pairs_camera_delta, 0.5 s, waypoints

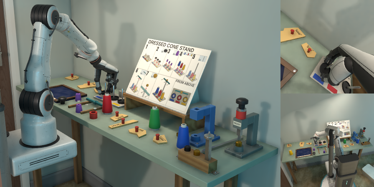R -196 -20 2236, 0 96 29, 70 -21 69, 49, tips 22 32 177, 34 101 178, 8 102 178, -15 61 80, -31 60 73. Base. Camera 1490, 0 -96 -30

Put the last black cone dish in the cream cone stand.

position x=+0 y=+13 z=+5 rotation rx=+0.4 ry=+0.0 rz=+0.4 grip=+2 thumb thumb_x=+0 thumb_y=-1 thumb_z=+0 index index_x=+0 index_y=+1 index_z=+0 middle middle_x=+0 middle_y=+1 middle_z=+0 ring ring_x=+0 ring_y=+0 ring_z=-1 little little_x=+1 little_y=+0 little_z=+0 | base forward=+0 left=+0 turn_left=+0.0
